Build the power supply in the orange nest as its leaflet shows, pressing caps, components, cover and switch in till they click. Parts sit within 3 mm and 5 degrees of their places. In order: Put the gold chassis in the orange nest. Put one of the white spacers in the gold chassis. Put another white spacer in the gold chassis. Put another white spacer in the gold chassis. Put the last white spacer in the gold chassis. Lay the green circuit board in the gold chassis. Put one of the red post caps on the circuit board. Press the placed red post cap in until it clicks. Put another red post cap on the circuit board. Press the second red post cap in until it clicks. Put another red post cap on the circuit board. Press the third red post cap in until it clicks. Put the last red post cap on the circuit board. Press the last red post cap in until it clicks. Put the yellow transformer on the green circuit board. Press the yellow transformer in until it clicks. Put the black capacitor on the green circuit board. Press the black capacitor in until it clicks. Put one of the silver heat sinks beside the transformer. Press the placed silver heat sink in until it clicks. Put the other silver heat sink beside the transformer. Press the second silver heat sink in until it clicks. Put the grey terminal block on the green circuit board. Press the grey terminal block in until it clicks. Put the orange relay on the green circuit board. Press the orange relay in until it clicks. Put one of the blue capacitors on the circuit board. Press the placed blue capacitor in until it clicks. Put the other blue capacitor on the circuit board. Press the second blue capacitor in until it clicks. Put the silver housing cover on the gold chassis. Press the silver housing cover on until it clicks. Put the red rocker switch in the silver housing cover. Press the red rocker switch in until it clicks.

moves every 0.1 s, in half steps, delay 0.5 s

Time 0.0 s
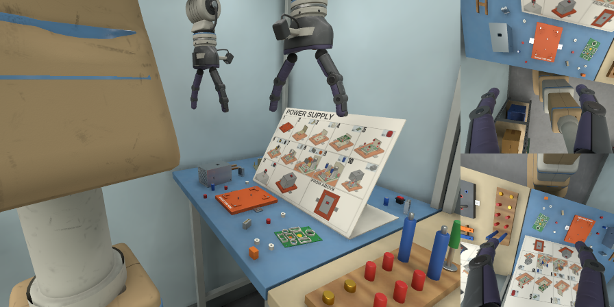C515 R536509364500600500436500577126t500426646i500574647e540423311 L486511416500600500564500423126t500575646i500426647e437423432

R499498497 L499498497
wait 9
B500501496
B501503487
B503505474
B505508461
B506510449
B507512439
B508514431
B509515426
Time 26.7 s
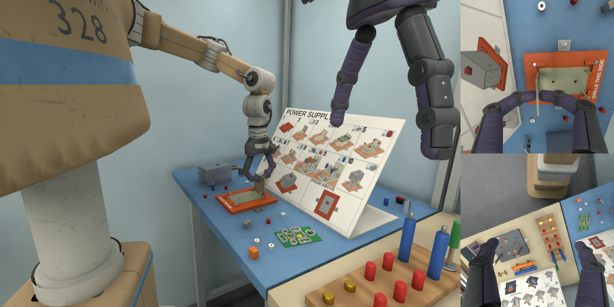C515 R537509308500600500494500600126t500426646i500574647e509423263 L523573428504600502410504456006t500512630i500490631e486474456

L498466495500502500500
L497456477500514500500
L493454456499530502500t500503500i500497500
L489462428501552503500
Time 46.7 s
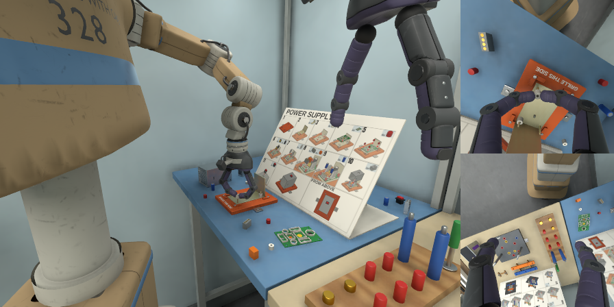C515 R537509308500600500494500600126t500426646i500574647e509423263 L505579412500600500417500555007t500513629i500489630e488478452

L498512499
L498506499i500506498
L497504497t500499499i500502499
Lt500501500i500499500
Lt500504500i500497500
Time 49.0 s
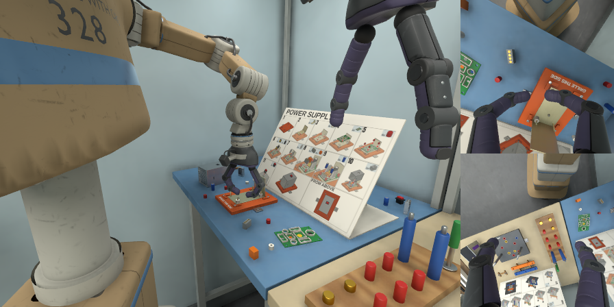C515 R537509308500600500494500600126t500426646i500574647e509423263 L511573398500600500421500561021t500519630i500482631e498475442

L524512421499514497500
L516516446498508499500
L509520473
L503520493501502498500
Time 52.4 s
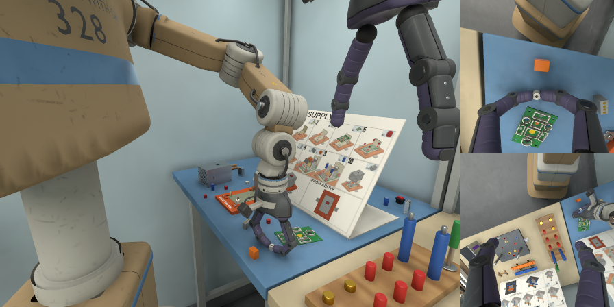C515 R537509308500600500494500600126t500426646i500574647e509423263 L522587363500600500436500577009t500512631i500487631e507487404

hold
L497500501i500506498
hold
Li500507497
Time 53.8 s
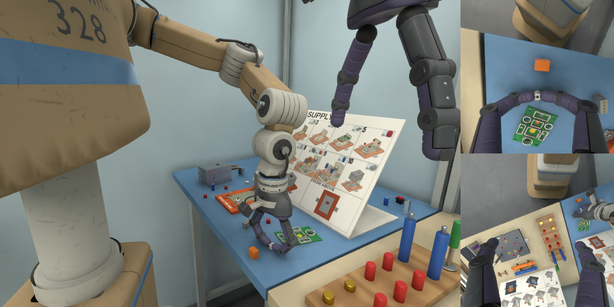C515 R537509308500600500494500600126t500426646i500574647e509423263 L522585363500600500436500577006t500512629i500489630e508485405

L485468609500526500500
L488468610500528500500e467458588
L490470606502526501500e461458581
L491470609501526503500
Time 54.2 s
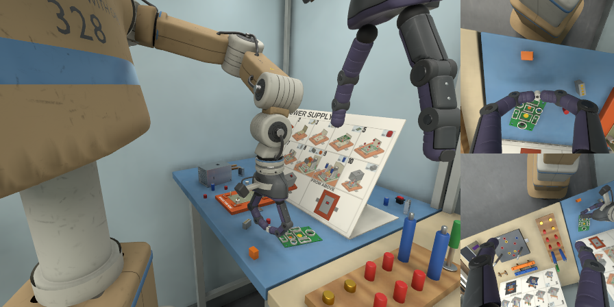C515 R537509308500600500494500600126t500426646i500574647e509423263 L521578370500600500440500580006t500512629i500489630e508480414

L492474612501526503500
L492478612502524501500
L495484600502520501500
L496490587500516500500
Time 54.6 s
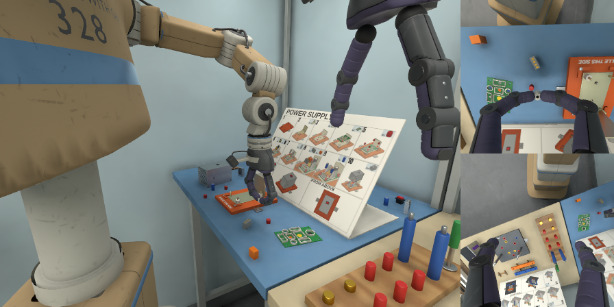C515 R537509308500600500494500600126t500426646i500574647e509423263 L519571396501600499458501591006t500512629i500489630e500470440

L499506560
L498520536
L497532516
L498538504503500499500e514520487
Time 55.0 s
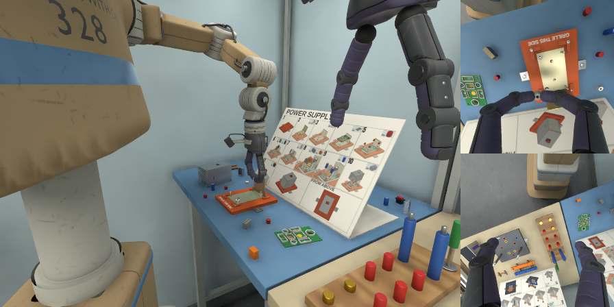C515 R537509308500600500494500600126t500426646i500574647e509423263 L518566420500600499475501597006t500512629i500489630e488465455

L498536499e514516487
L499526497
L497512497
hold
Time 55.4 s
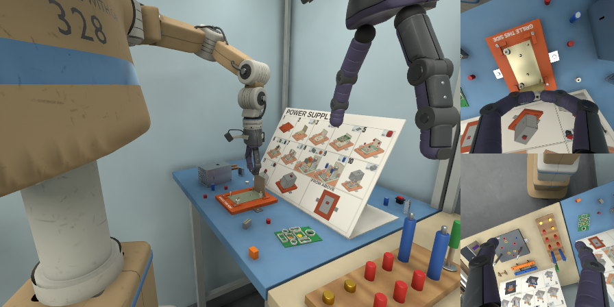C515 R537509308500600500494500600126t500426646i500574647e509423263 L518569432500600499480501598006t500512629i500489630e484466458

hold
hold
hold
hold
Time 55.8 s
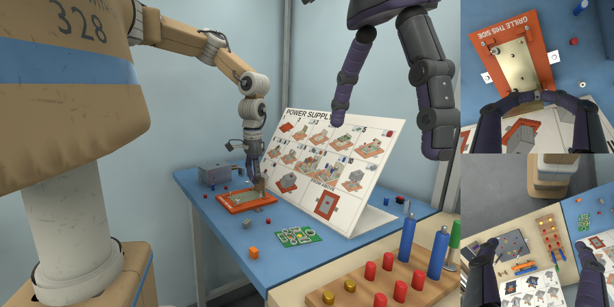C515 R537509308500600500494500600126t500426646i500574647e509423263 L518576432500600500480500598006t500512629i500489630e486469457

hold
L497496497
hold
L499496497
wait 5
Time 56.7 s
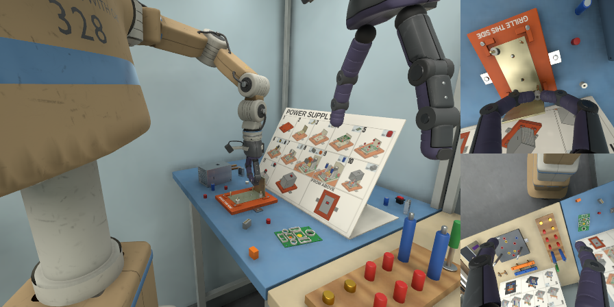C515 R537509308500600500494500600126t500426646i500574647e509423263 L518576432500600500480500598006t500512629i500489630e486469457

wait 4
L497504497
L497510497
L499510497
L498506499
L498504499
L496504498
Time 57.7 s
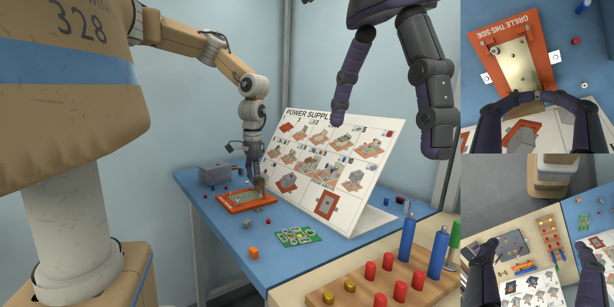C515 R537509308500600500494500600126t500426646i500574647e509423263 L518577431500600500480500598006t500512629i500489630e486470456

L497502497
L499502497
hold
hold
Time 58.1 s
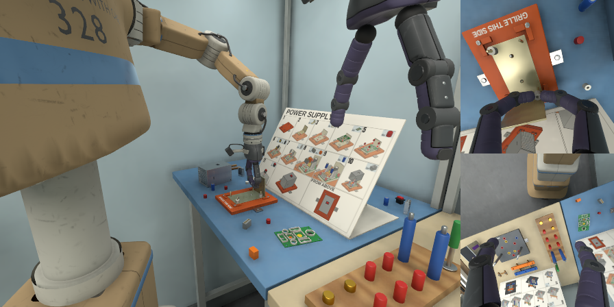C515 R537509308500600500494500600126t500426646i500574647e509423263 L518579432500600500480500598006t500512629i500489630e486471456

hold
L496504498
L496510498
L498510499
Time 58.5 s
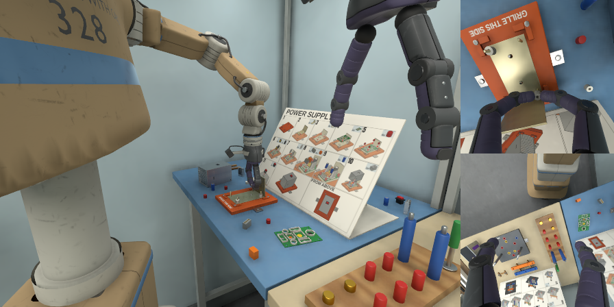C515 R537509308500600500494500600126t500426646i500574647e509423263 L518580431500600500480500598006t500512629i500489630e487472455

L499506497t500497499i500506497
L497504497t500499499i500502499
Lt500501500i500499500
Lt500503500i500497500
Lt500503500i500497500
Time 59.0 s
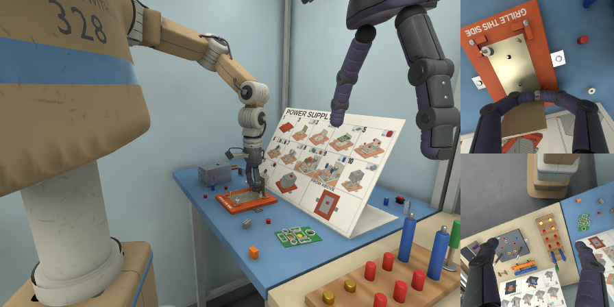C515 R537509308500600500494500600126t500426646i500574647e509423263 L518582432500600500480500598006t500512629i500489630e487473455

hold
hold
L499498497
Li500499500
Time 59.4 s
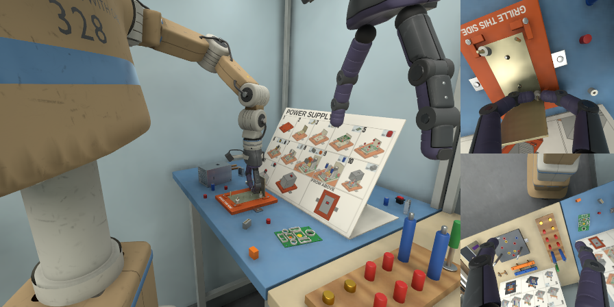C515 R537509308500600500494500600126t500426646i500574647e509423263 L518583431500600500480500598010t500514630i500488630e487474455

L499494497
L498486499i500499500
L498474499
L496462498
L496454498
L499450497
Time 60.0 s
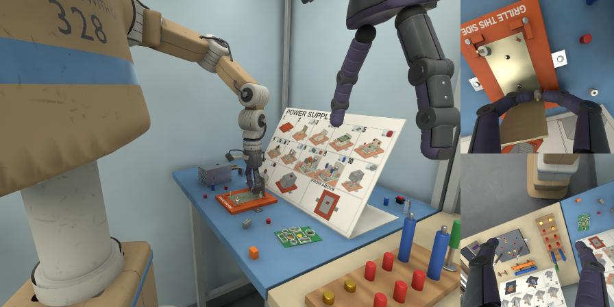C515 R537509308500600500494500600126t500426646i500574647e509423263 L518583431500600500480500598014t500516629i500485630e487474455

L499450497
L497452503499498502500i500499500
L495456513499494502500t500503500i500497500
L492466540500484500500e480480517
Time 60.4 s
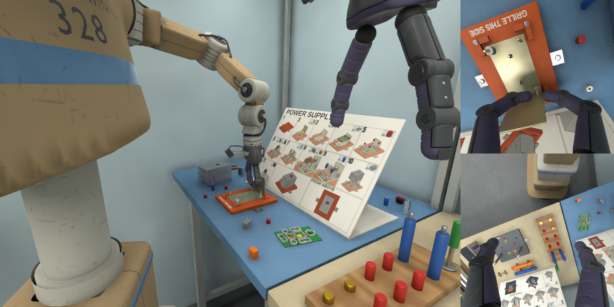C515 R537509308500600500494500600126t500426646i500574647e509423263 L518578432501600500480500598015t500516629i500485630e485470457

L489482567500476500500e467486523
L486508585500466500500e469504522
L486532585502462501500
L487548566502468501500
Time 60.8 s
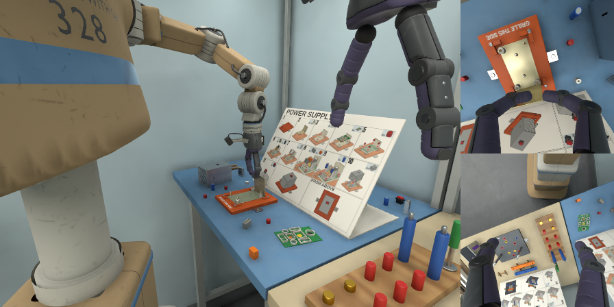C515 R537509308500600500494500600126t500426646i500574647e509423263 L518568432500600500479501598015t500516629i500484630e483465460

L491552546500476500500
L495546522501486498500
L496530505
L496512498
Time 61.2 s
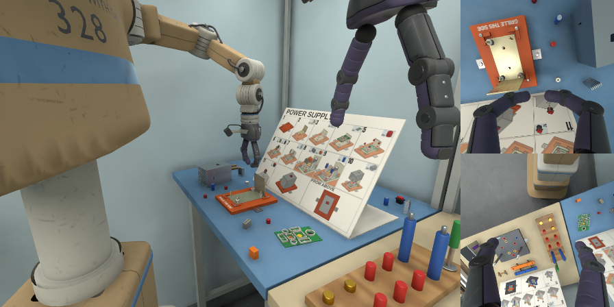C515 R537509308500600500494500600126t500426646i500574647e509423263 L516567447500600499460501592020t500519629i500482630e476465464

hold
hold
hold
hold
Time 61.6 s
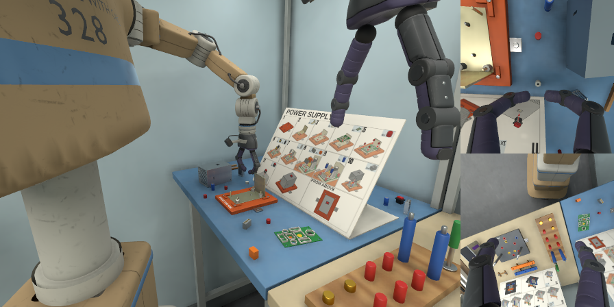C515 R537509308500600500494500600126t500426646i500574647e509423263 L515578455500600499447501585021t500519629i500482630e476470464

hold
hold
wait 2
L499502497
L499510497
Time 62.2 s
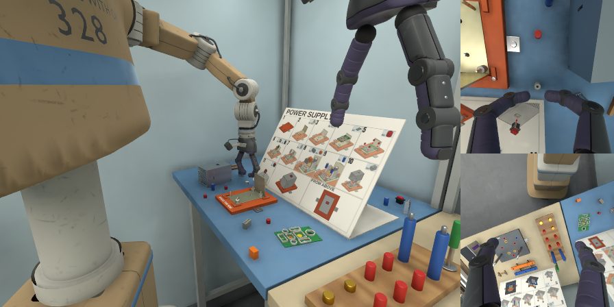C515 R537509308500600500494500600126t500426646i500574647e509423263 L515579456500600500447500585021t500519629i500482630e476470464

L497518497
L497522497
L497522497
L499518497t500494500i500505500
L499512497
L498506499
L496502498t500497500i500505500
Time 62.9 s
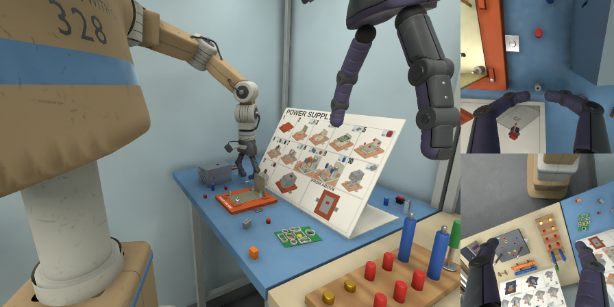C515 R537509308500600500494500600126t500426646i500574647e509423263 L515582455500600500447500585021t500519629i500482630e477473463

Li500505500
Lt500498500i500502500
Lt500501499i500502498
Lt500499498i500504497
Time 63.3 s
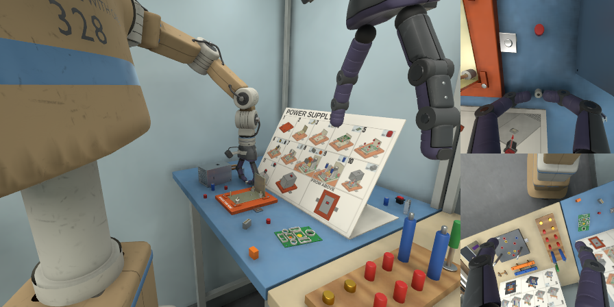C515 R537509308500600500494500600126t500426646i500574647e509423263 L515586455500600500447501585012t500514629i500485630e478475461

Lt500497497i500507495
L498498499i500506497
L498500499t500495498i500506497
Li500506498
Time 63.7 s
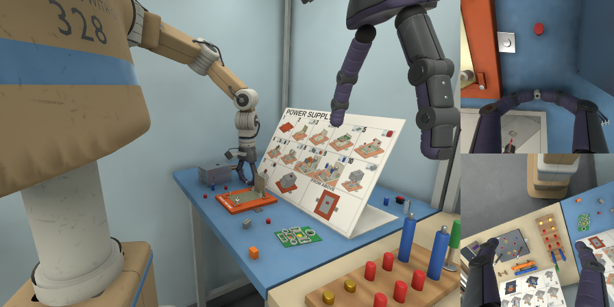C515 R537509308500600500494500600126t500426646i500574647e509423263 L515587455500600500447500585008t500513630i500488631e478475461

hold
hold
L497490497
L497482497
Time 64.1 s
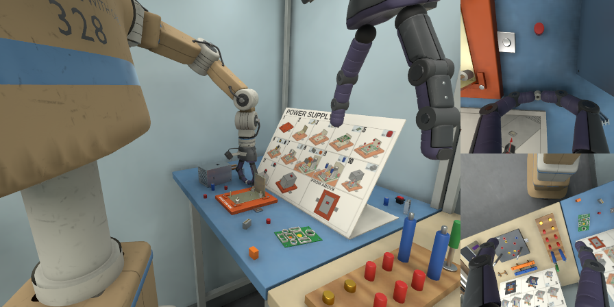C515 R537509308500600500494500600126t500426646i500574647e509423263 L515587455500600500447500585007t500513629i500489629e478475461

L497470497502502501500
L495460496502506501500
L491442485500516500500
L483428473500526500500
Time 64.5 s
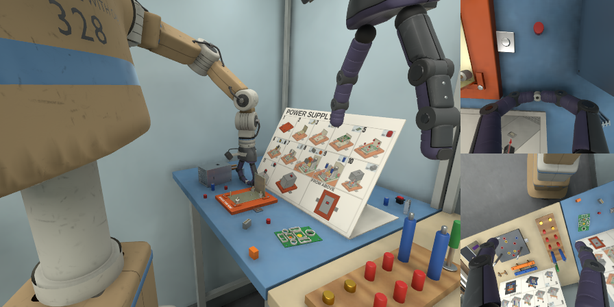C515 R537509308500600500494500600126t500426646i500574647e509423263 L515587455500600500447500585006t500512629i500489630e478475461

L473428450499536502500
L464442431499542502500
L458458413500548500500
L459480407499548502500
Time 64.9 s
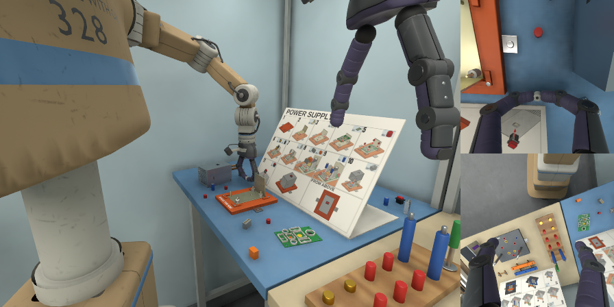C515 R537509308500600500494500600126t500426646i500574647e509423263 L515582455500600500449500586006t500512629i500489630e477472463

L460500405499544502500
L465518414499534502500
L473532435500522500500
L485540459500510500500
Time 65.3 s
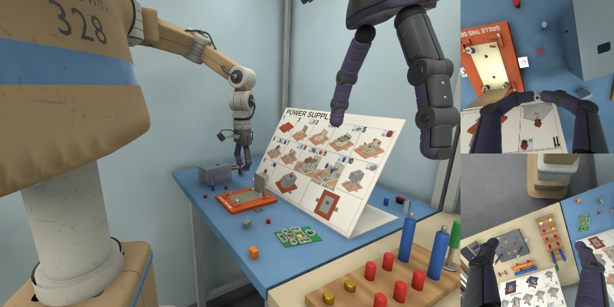C515 R537509308500600500494500600126t500426646i500574647e509423263 L510568446500600500471500596006t500512629i500489630e472465466

L491534481
L496524494
L498510499
hold
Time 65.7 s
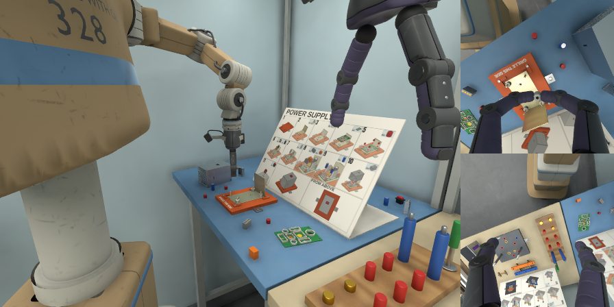C515 R537509308500600500494500600126t500426646i500574647e509423263 L501569425500600500504500600006t500512629i500489630e479468462

hold
hold
hold
hold
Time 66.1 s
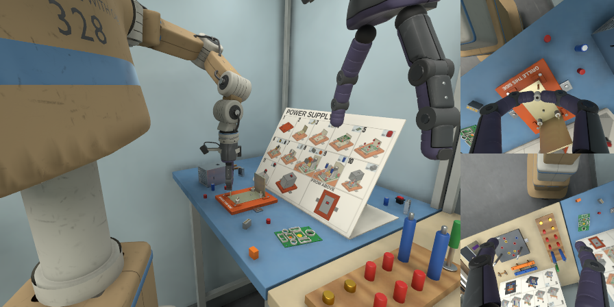C515 R537509308500600500494500600126t500426646i500574647e509423263 L499576422500600500506500600006t500512629i500489630e481472460

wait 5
L498504499
L498512499
L498512499
L498506499
L496504498
L497504497
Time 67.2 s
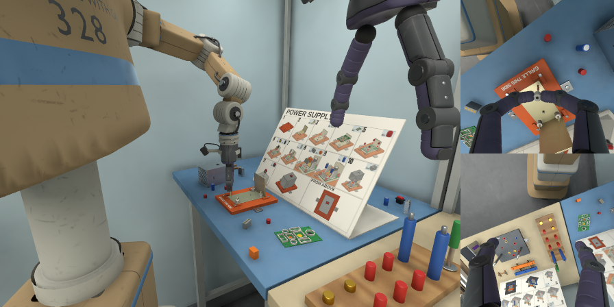C515 R537509308500600500494500600126t500426646i500574647e509423263 L500576422500600500506500600006t500512629i500489630e481473460

L497504497
L499502497t500497499i500507496
hold
hold
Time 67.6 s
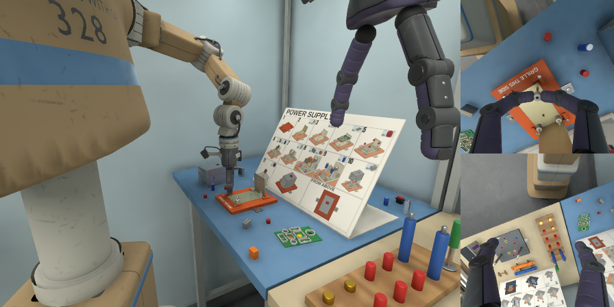C515 R537509308500600500494500600126t500426646i500574647e509423263 L499579423500600500506500600006t500512629i500489630e481474459

hold
L499504497t500495498i500507497
L498512499
L496512498
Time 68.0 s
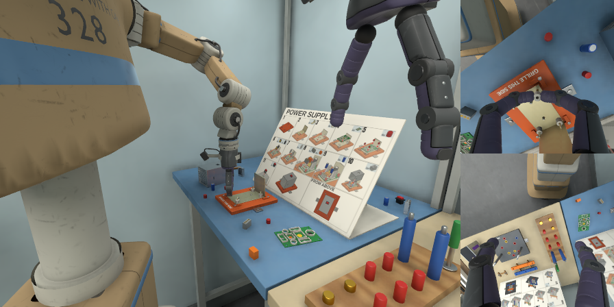C515 R537509308500600500494500600126t500426646i500574647e509423263 L499580422500600500506500600007t500512629i500489630e481475459

L496506498t500497498i500506497
L499502497t500499499i500502499
L499500497t500501500i500499500
Lt500504501i500497500
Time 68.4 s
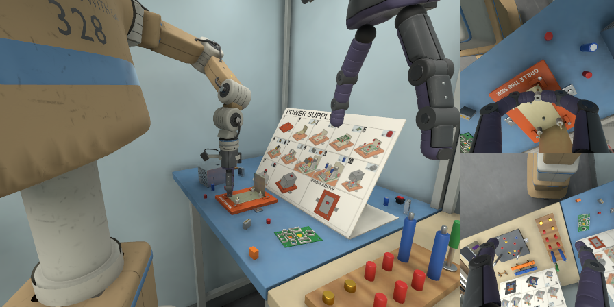C515 R537509308500600500494500600126t500426646i500574647e509423263 L500581422500600500506500600006t500512630i500489630e481476459

Lt500504501
Li500498499
hold
Lt500503501
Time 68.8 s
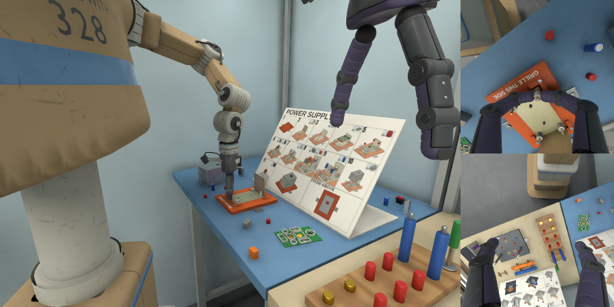C515 R537509308500600500494500600126t500426646i500574647e509423263 L499583422500600500506500600007t500512629i500489630e482476459

hold
L498496499
L498486499
L499474497
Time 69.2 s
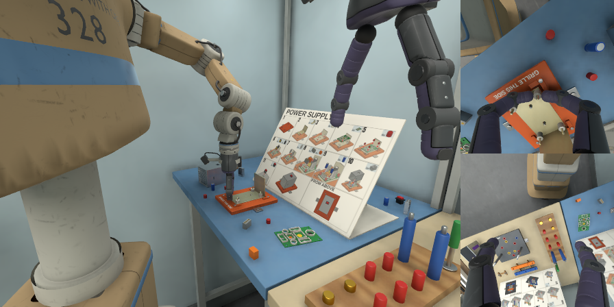C515 R537509308500600500494500600126t500426646i500574647e509423263 L499583422500600500506500600012t500515629i500486630e482476458

L502462494t500500501i500499501
L509454489500498500500t500505500i500493501e512470498
L530460469500496500500t500516501i500481503
L553472446500492500500t500518504i500480505
L573484424500486500500t500513505
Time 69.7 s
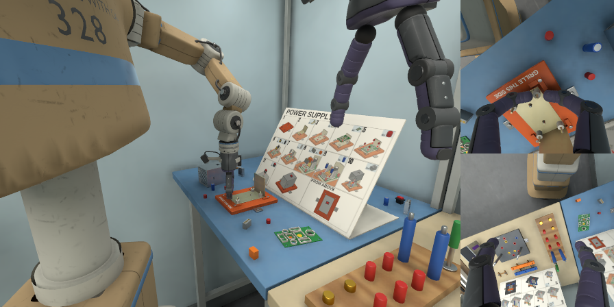C515 R537509308500600500494500600126t500426646i500574647e509423263 L499581422500600500506500600015t500517630i500486629e481475459

L578490413500484500500
L577496409500482500500t500502501
L577498409500482500500
L579500410500482500500
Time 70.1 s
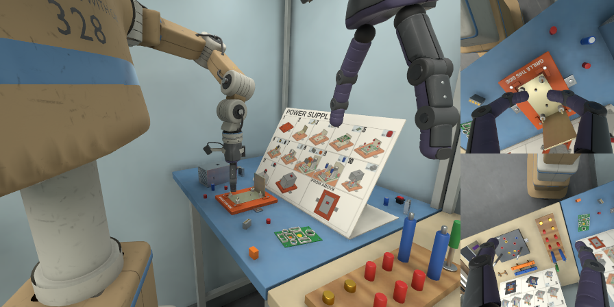C515 R537509308500600500494500600126t500426646i500574647e509423263 L506574417500600500503500600042t500530631i500472633e487471455

L578500411500482500500
L579500416501484498500
L576502423501486498500
L561504443499490497500
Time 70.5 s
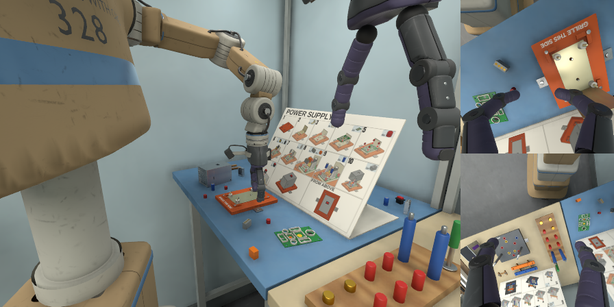C515 R537509308500600500494500600126t500426646i500574647e509423263 L523573398500600500490500600055t500536635i500465635e501473437

L545508460499494497500
L525514482
L509518495
L499512502
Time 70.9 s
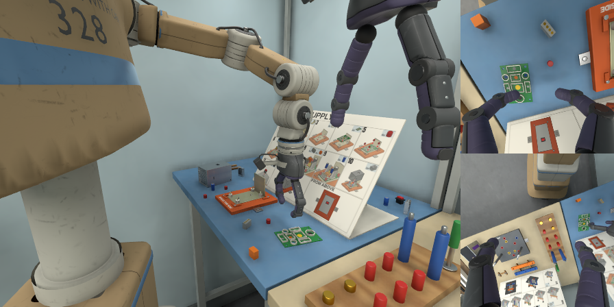C515 R537509308500600500494500600126t500426646i500574647e509423263 L539574380499600500478500598055t500536635i500465635e509476414

hold
hold
hold
hold
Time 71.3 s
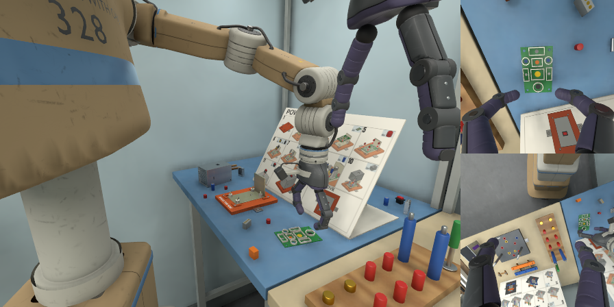C515 R537509308500600500494500600126t500426646i500574647e509423263 L546577375499600500476500597055t500536634i500465635e509479403

hold
hold
L495498502
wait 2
L497496501
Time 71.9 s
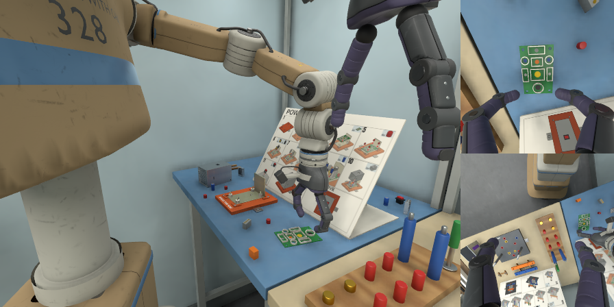C515 R537509308500600500494500600126t500426646i500574647e509423263 L546578375500600500476500597055t500536634i500465635e509480403

hold
hold
L496496500
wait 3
L496504500
L496510500
L496518500
L497520501
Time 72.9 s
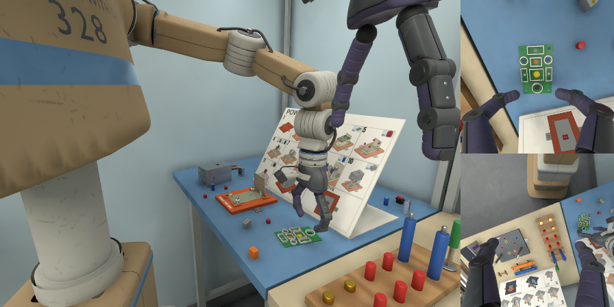C515 R537509308500600500494500600126t500426646i500574647e509423263 L546578375500600500476500597055t500536635i500465635e509480404

L497520501
L496518500
L496512498501500498500
L496508498
hold
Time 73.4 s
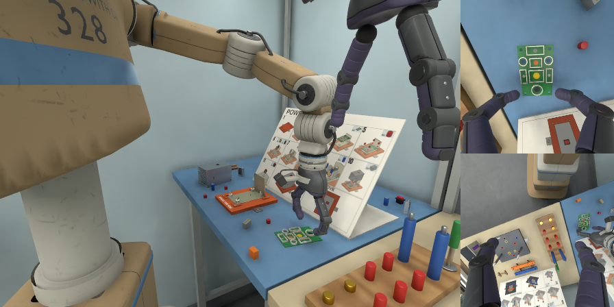C515 R537509308500600500494500600126t500426646i500574647e509423263 L546581375500600500476500597055t500536635i500465635e509482402

Lt500498498i500502498
L497500501t500494497i500507498
L497502501t500490496i500514496
L496502500t500488496i500518495
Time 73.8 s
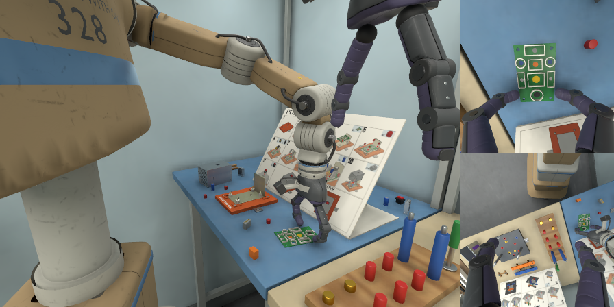C515 R537509308500600500494500600126t500426646i500574647e509423263 L546585375500600500476500597055t500536634i500465635e508485400

L493502501
hold
Lt500488496i500517495
hold
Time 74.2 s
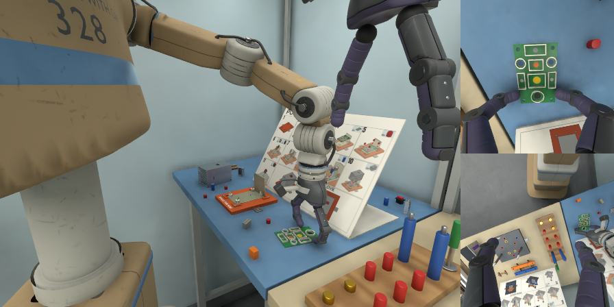C515 R537509308500600500494500600126t500426646i500574647e509423263 L546586375500600500476500597051t500534633i500467633e508485399

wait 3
L493496501
L493488501
L494474504
L491460511500498500500e509468525
L477442534500494500500
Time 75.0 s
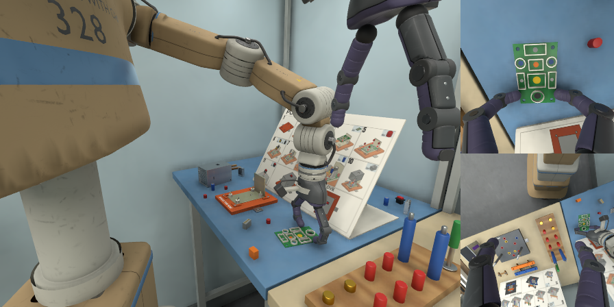C515 R537509308500600500494500600126t500426646i500574647e509423263 L546586375501600500476500597050t500534632i500467633e508485399

L463430558500492500500
L451430575499490502500
L448436582499490502500
L446444588500488500500
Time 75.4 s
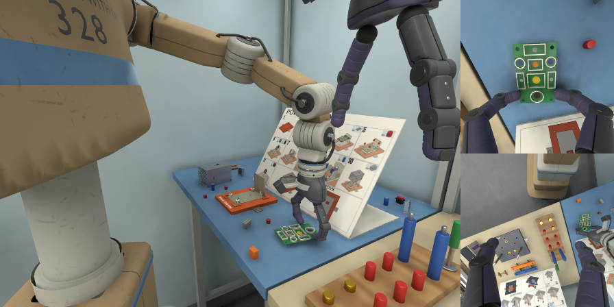C515 R537509308500600500494500600126t500426646i500574647e509423263 L545582376500600500475500597050t500533633i500467634e509482403

L445454590500488500500
L442466593501488503500e449476589
L443476595501488503500e444476583
L444492592499488502500
